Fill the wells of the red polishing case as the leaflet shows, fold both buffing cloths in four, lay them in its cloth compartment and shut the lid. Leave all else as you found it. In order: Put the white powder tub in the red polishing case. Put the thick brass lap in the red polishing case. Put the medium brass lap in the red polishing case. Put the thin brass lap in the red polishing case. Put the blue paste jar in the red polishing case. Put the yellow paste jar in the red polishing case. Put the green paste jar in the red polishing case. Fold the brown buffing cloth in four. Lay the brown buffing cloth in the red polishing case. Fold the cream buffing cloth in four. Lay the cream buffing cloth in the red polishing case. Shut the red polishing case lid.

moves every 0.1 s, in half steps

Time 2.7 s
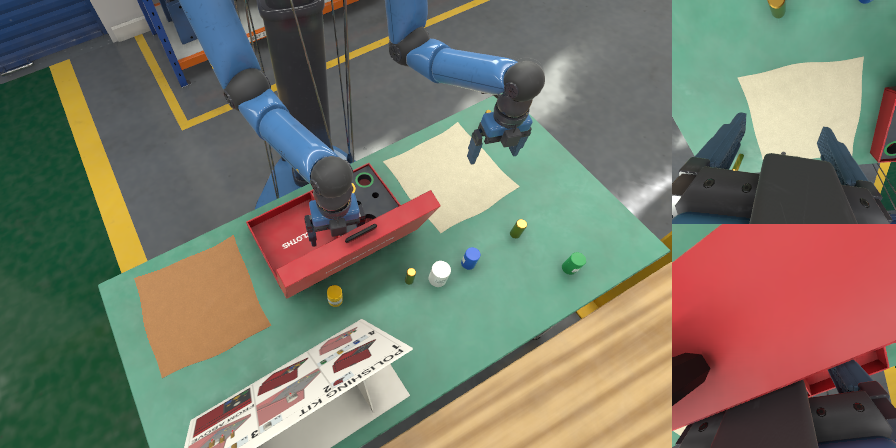C561 R492727372500600500402500480094e446677437 L585720421500600500402500480094e537687480

L500500500500500500476
R486500504 L496500492497504501500
R468500509498502499500 L491500482497510501500
R441500514496502499500 L485500470495518503500
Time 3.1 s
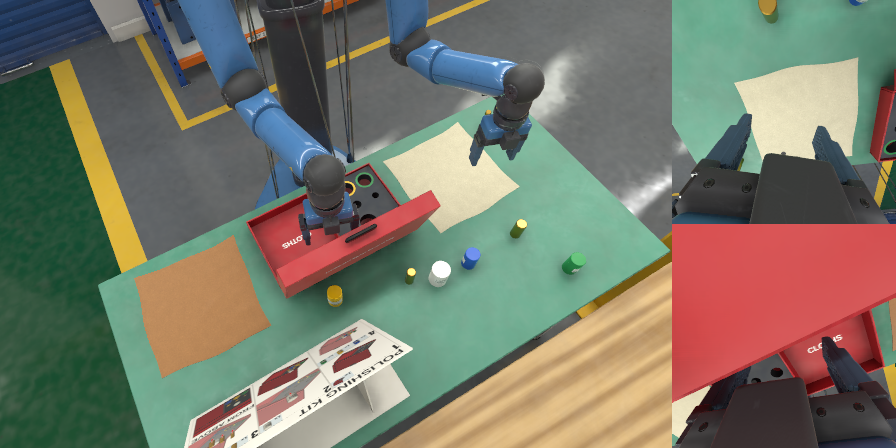C561 R487727373500600499402500481094e443679439 L584721419499600498401499485073e537687480

R418498520496504501500 L480500458491526503500
R402500523494504500500 L477498448488530505500
R395500525494504500500 L474500443487534506500
R395500525496504501500 L474500443487534506500
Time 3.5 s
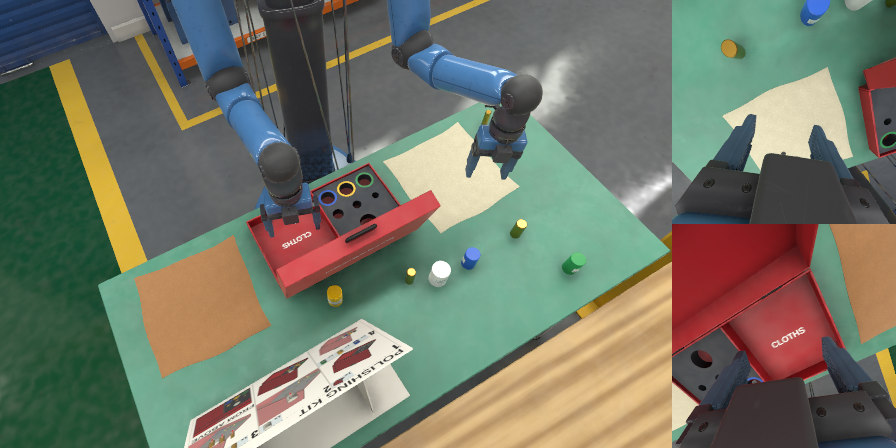C561 R465727379501600495401500484094e432685450 L579721407494599491401495510070e539686476

R395500525496506501500 L474500443488534505500
R395500525494506500500 L474502443488534505500
R395500525494504500500 L474500443487534506500
R396500523494504500500 L474500445487532506500
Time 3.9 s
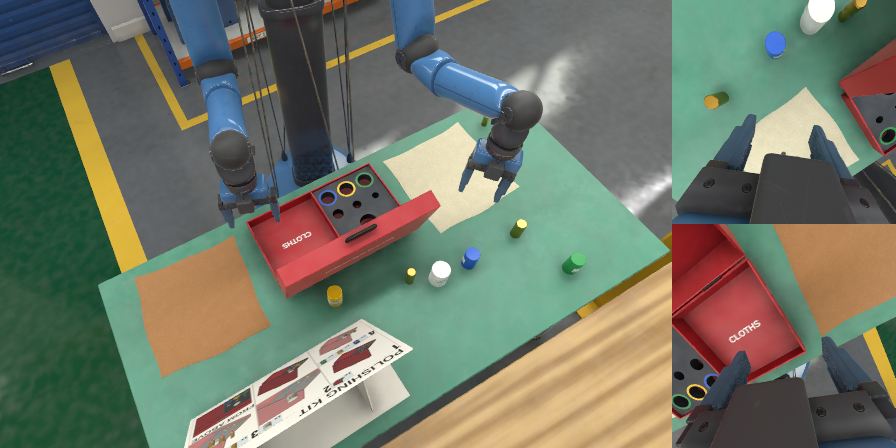C561 R442727384502599490401500487094e423688463 L573721394486598484407493536070e540684470

R396500523494504500500 L474500445487532506500
R395502525496504501500 L474500445487534506500
R393502524496506501500 L474500443488534505500
R394500522493506502500 L474500445488532505500
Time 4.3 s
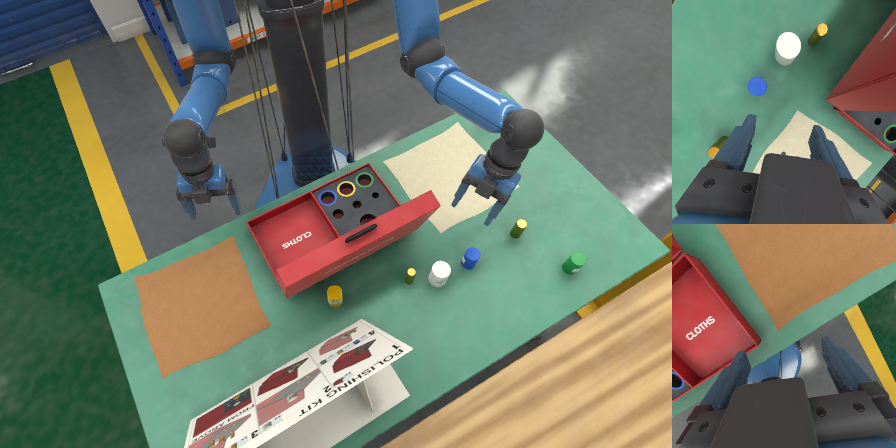C561 R419727390502599486400501491094e420689474 L567721382478596481420493559070e543682463

R396500523493504502500 L474500445487532506500
R398500524494504500500 L473500447487534506500
R402500523496506501500 L473498447488534505500
R420500518496504501500 L475498448488532505500
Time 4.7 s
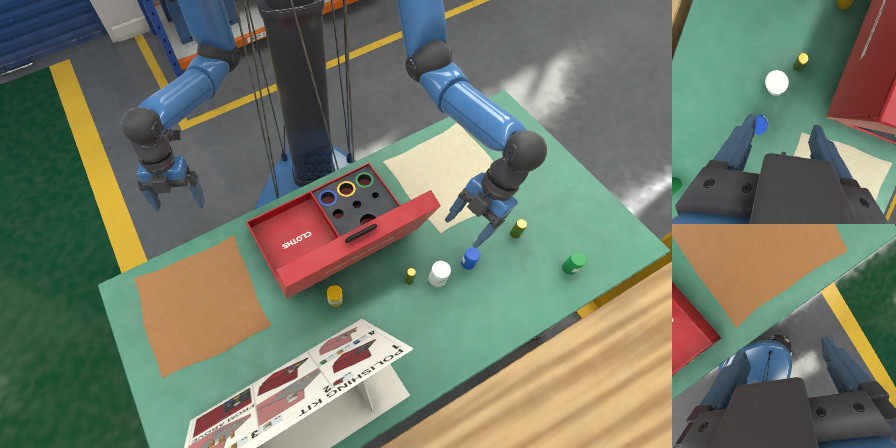C561 R397727395502598481400501494094e422689479 L561721370468592479438496578070e545677455

R444500511497502501500 L476498450488530505500
R467500504 L481500460490524505500
R487500500 L486500472492516504500
L492500485496508501500
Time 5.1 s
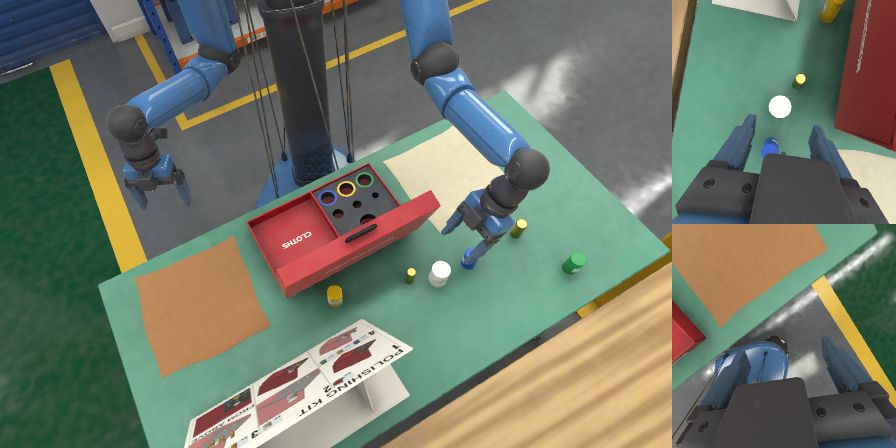C561 R391727396502598481400501495094e422689478 L557722362462590479452500587070e547673447

hold
L500498500500500500500
hold
hold
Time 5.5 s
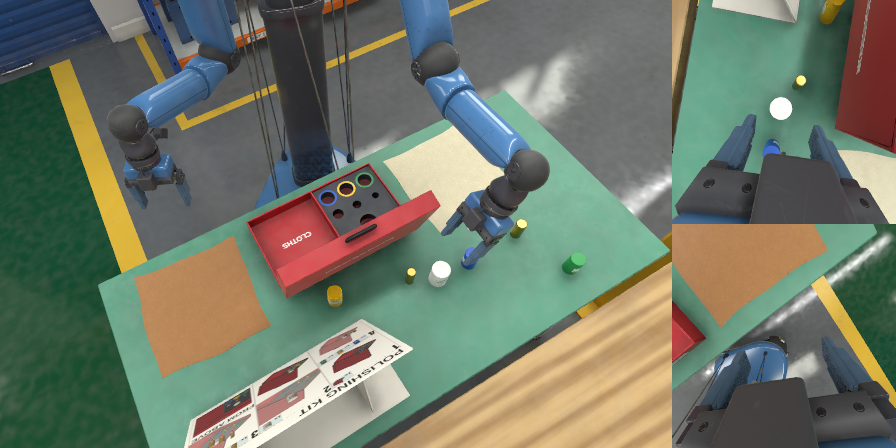C561 R391727396501598481400500495094e422689478 L557721361462590479452500588070e547672447

L500504500503498499500
L497506497503492497500
L494510494504484495500
L490516493507478492500
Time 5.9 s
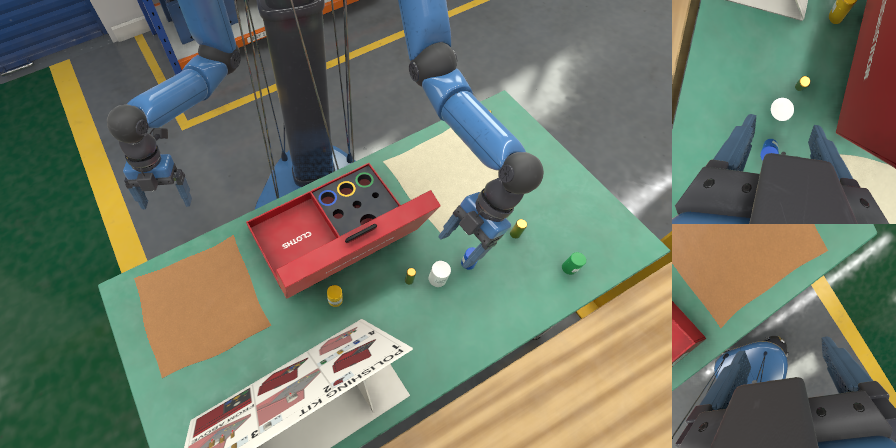C561 R391727396501598481400500495094e422689478 L556723360467592479445499583070e546673447

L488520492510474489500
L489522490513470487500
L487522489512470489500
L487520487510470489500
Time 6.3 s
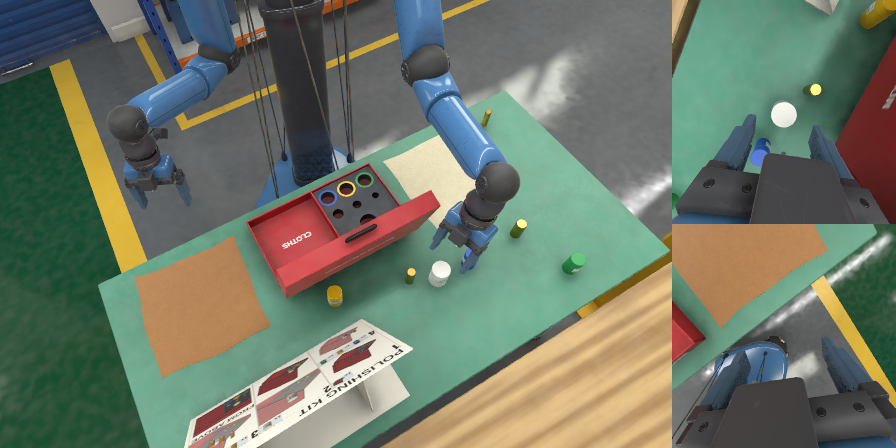C561 R391727396501598481400500495094e422689478 L553728358479596481427498569070e541673446

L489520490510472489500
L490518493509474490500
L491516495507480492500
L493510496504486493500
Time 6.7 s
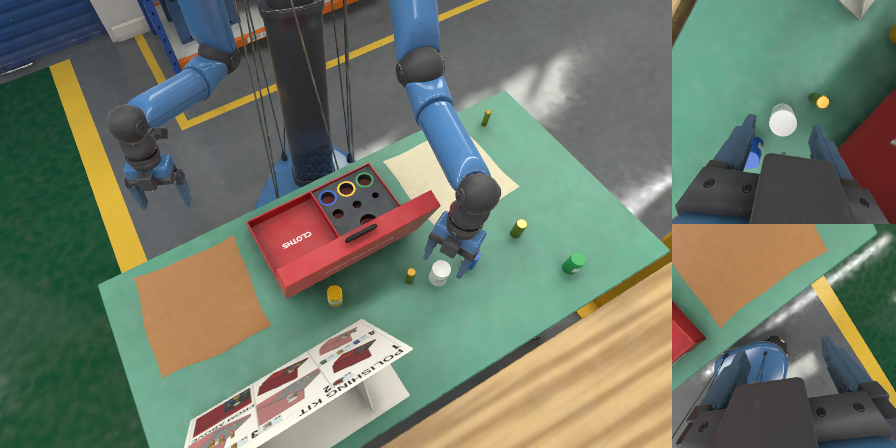C561 R391727396501598481400500495094e422689478 L551732356489598484416500555070e538672443

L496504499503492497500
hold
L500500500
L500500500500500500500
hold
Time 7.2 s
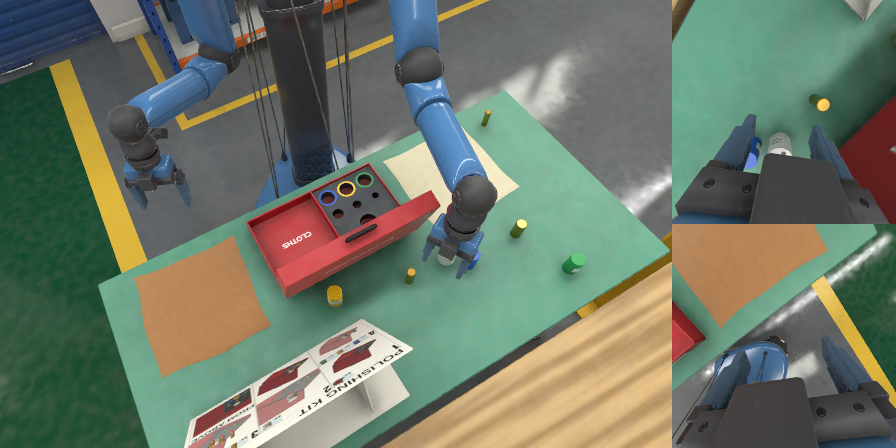C561 R391727396501598481400500495094e422689478 L551733356491598485415500553070e538672443

L501500503500504500500
L503500505500510500500
L505500512500518500500
L507502517500526500500
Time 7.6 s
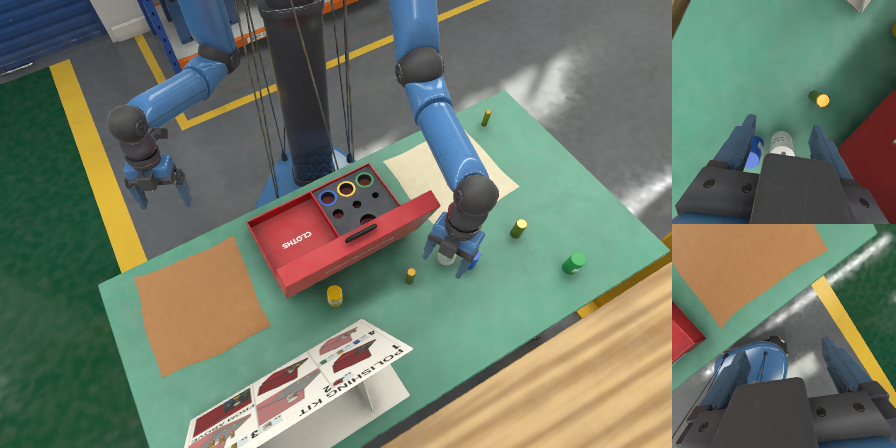C561 R391727396501598481400500495094e422689478 L551733358489598486419500559070e538672443

L510502520500530500500
L510502522500532500500
L510504522500534500500
L510504522500534500500
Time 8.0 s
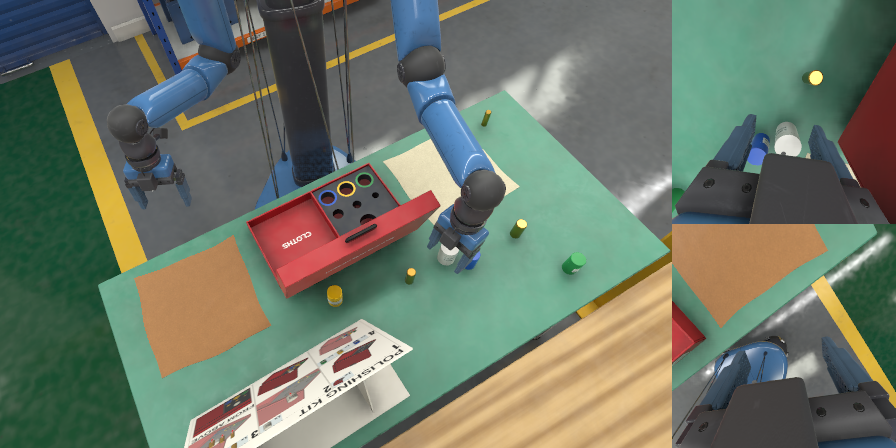C561 R391727396501598481400500495094e422689478 L553734362486598489436500577070e539673446

L510502522500534500500
L510502522500534500500
L510502522500534500500
L510504522501534498500
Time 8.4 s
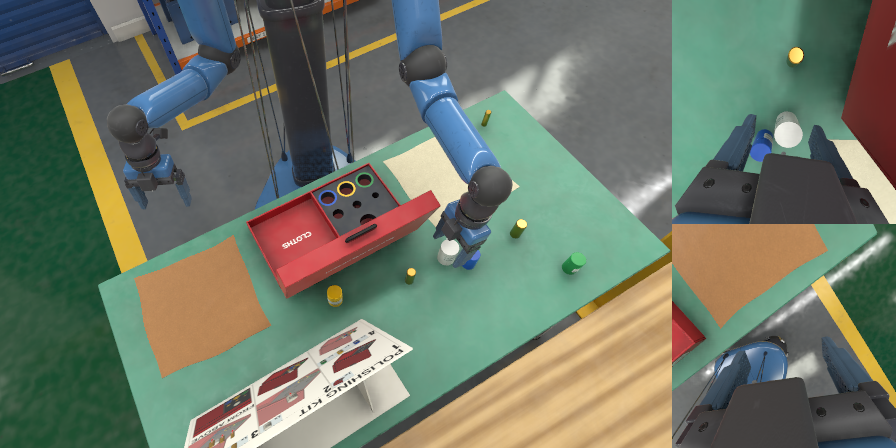C561 R391727396501598481400500495094e422689478 L556734367484598493459500591070e541674447

L509506518501530498500
L506510514500524500500
L505522510500514500500
L503538505
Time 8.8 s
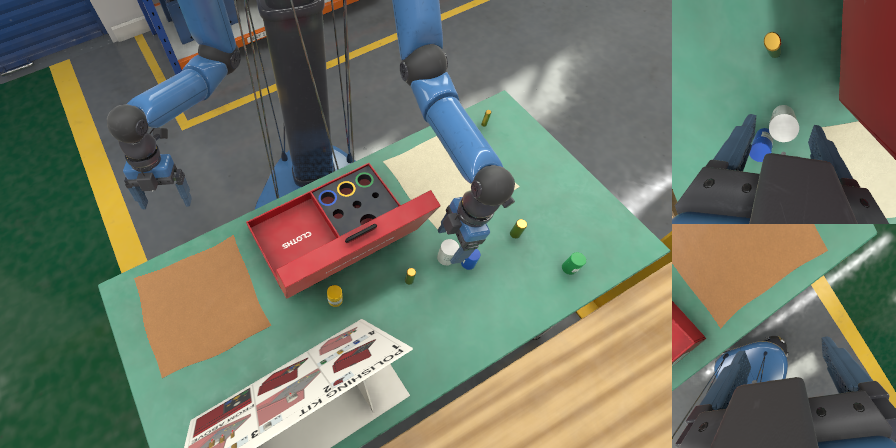C561 R391727396501598481400500495094e422689478 L557737370483599496476500597070e541675448

L501540503
L500536500500500500500
L500524500
hold
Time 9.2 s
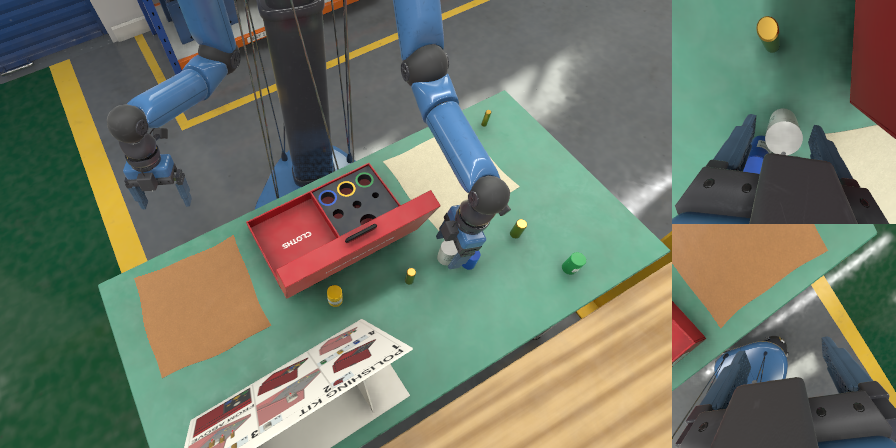C561 R391727396501598481400500495094e422689478 L557745370483599496476500597070e541674447

hold
L500500500500500500460
hold
L500498500
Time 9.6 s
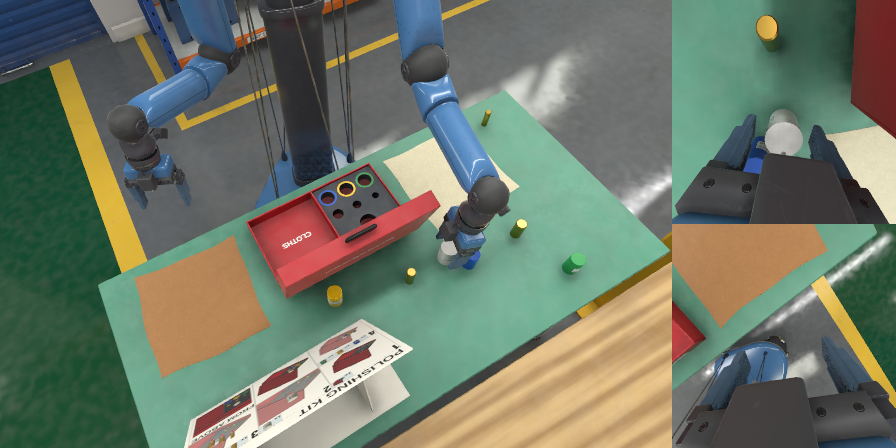C561 R391727396501598481400500495094e422689478 L557745370483599496476500597070e541674447

hold
hold
hold
hold
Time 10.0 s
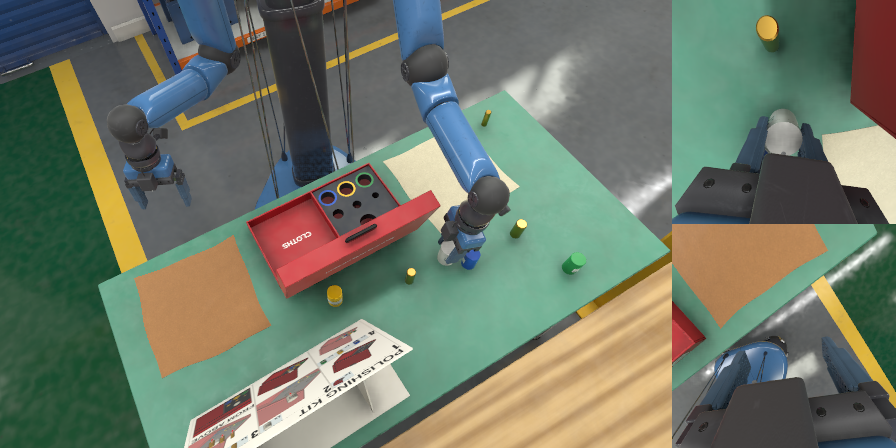C561 R391727396501598481400500495094e422689478 L557745370483599496476500597041e541674447

hold
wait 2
L500480500
L500458500
L499430502
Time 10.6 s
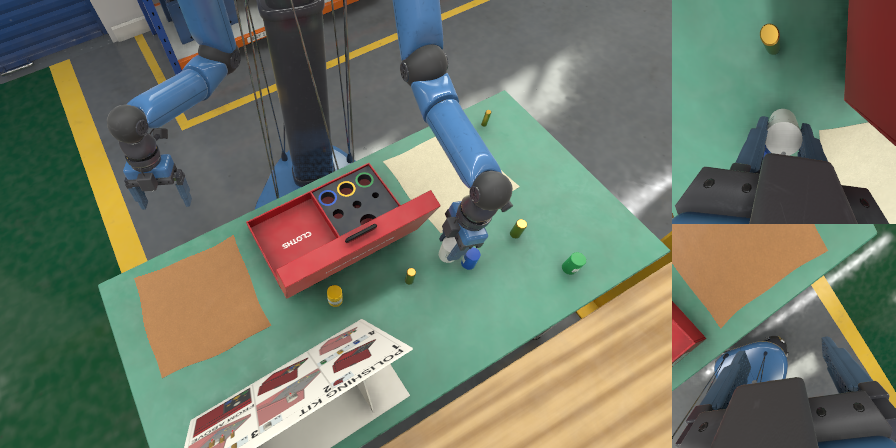C561 R391727396501598481400500495094e422689478 L557739370483599496476500597041e541675448

L501416503500498500500
L506434506500488500500
L511460512502476501500
L512482516502470501500
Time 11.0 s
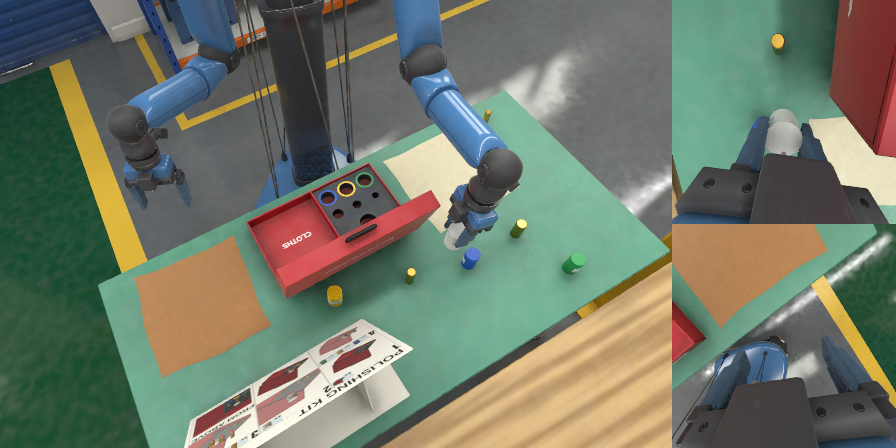C561 R391727396501598481400500495094e422689478 L559726372484599494464500593041e541676450

L513494517500466500500
L513498517500464500500
L510498520500464500500
L503500528500464500500
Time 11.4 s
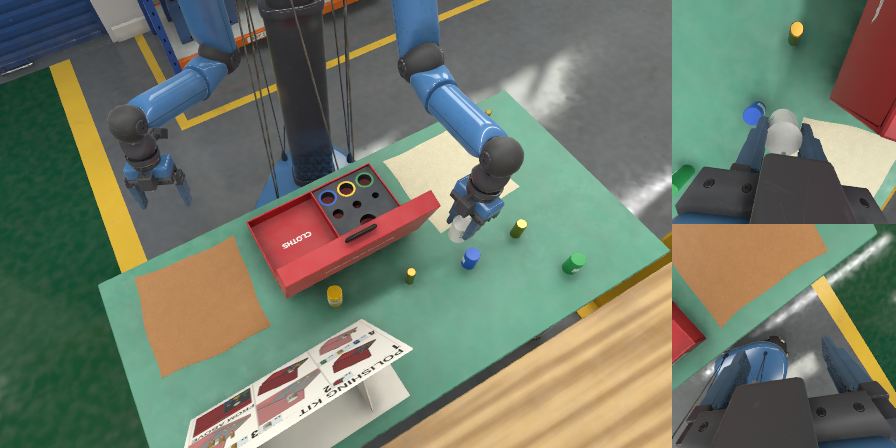C561 R391727396501598481400500495094e422689478 L561726377487599490440500580041e541679455

L497500537500464500500
L490498543500466500500
L485498546500466500500
L481500546500464500500
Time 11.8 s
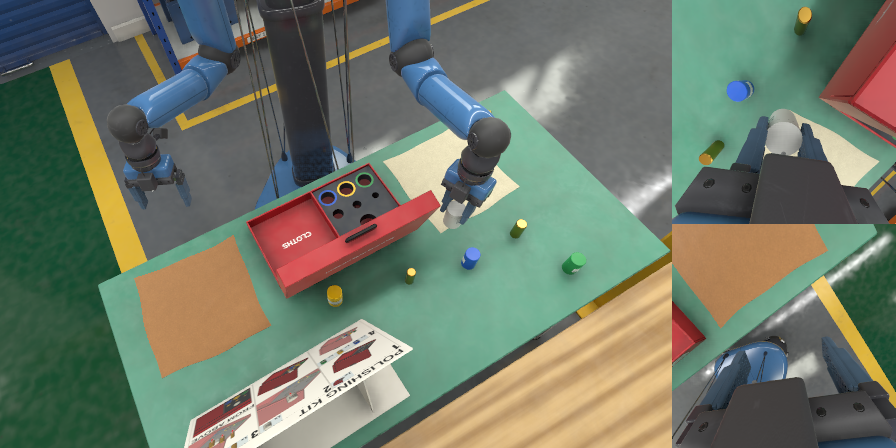C561 R391727396501598481400500495094e422689478 L559726386490599486421500561041e537683466

L477500545500464500500
L471500545500464500500
L463500543502464501500
L455500540501466503500
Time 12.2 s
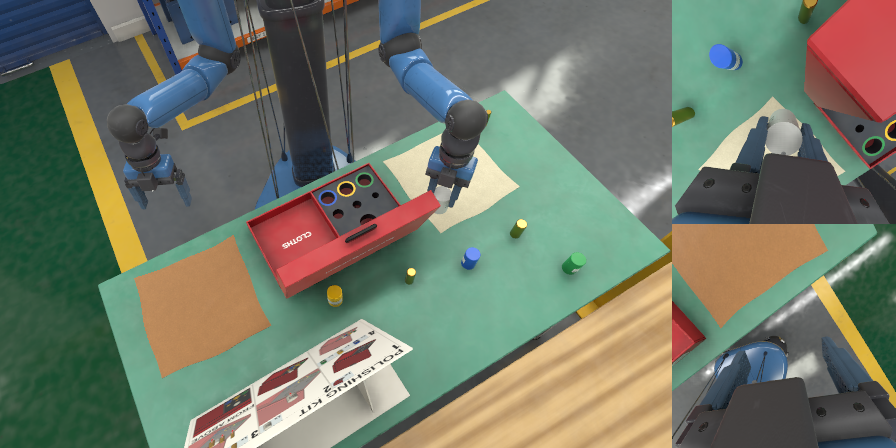C561 R391727396501598481400500495094e422689478 L552726396494599484407500536041e531687477

L448500538499466502500
L445500533500464500500
L443498526500464500500
L439498514500464500500
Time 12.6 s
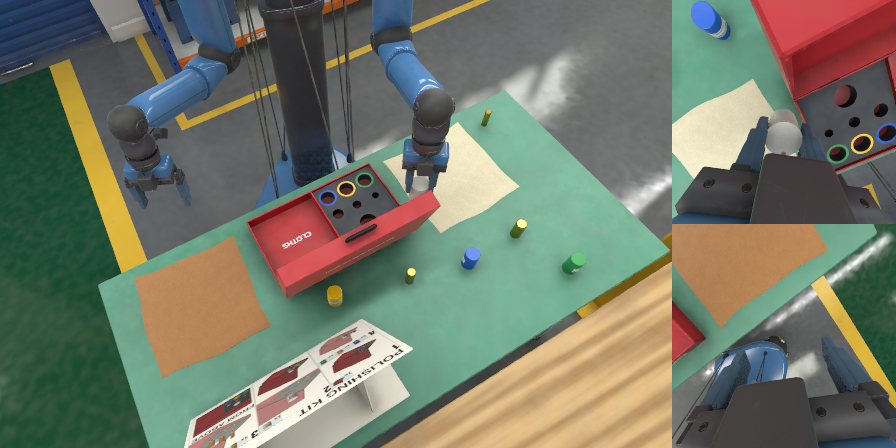C561 R391727396501598481400500495094e422689478 L539726402499598483400500509041e527689488

L433500499500464500500
L427500485501466503500
L424500473501466503500
L424502467500464500500
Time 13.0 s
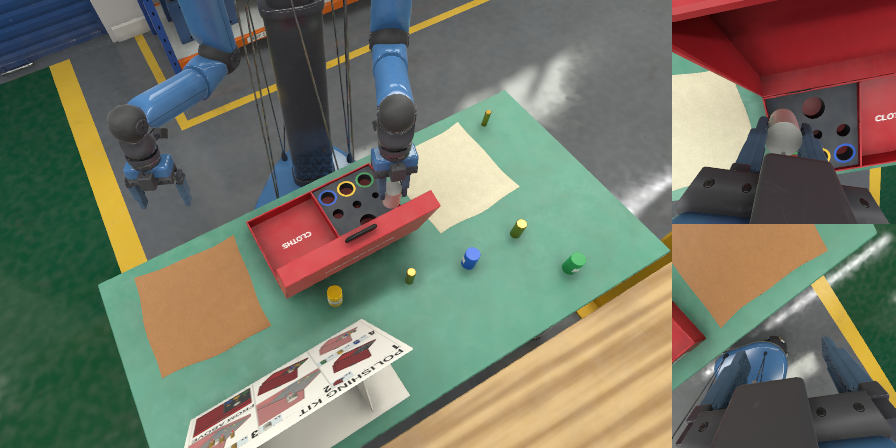C561 R391727396501598481400500495094e422689478 L523726398503599484402501482041e525688486

L428504468500466500500
L445516476499474502500
L463530484499482502500
L480536491499490502500
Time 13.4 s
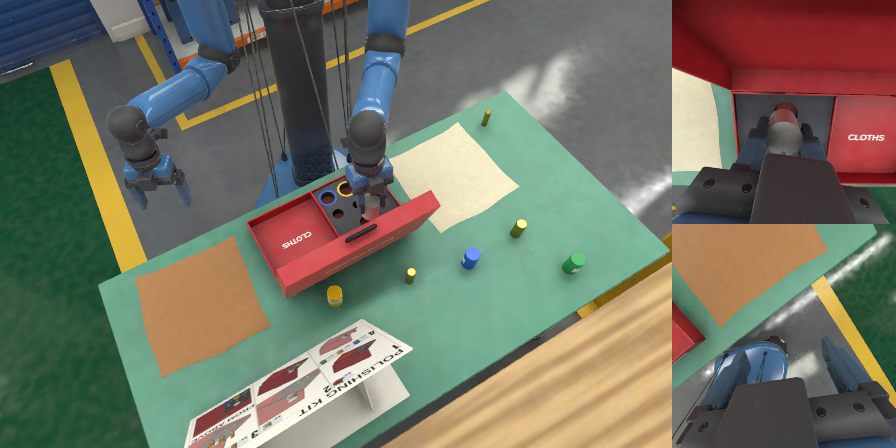C561 R391727396501598481400500495094e422689478 L512731393506599485406500465041e523688480

L492534498
L500520500
hold
hold
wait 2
